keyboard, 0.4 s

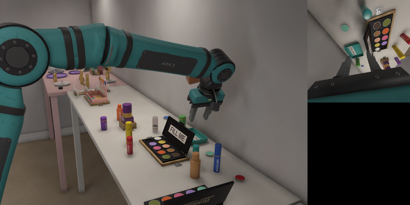R 160 346 935, -14 89 44, -95 1 -32, 46. Camera 492, 0 30 95, 100 0 0

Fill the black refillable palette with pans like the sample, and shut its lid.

> d31 f60 s10 q6
